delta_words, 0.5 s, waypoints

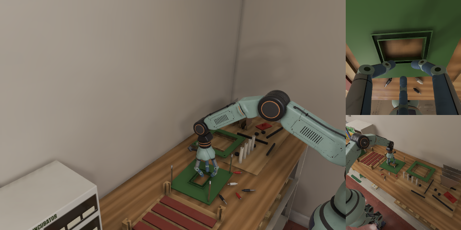R 188 856 1116, 13 99 -10, 91 -8 40, 40, tips 0 -28 146, 24 14 146, -24 14 147. Base. Camera 1739, 1 44 90, 100 -2 0

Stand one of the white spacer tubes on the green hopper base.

R up 68 tipaway 0t500500500i501500500m500500500 B500500500
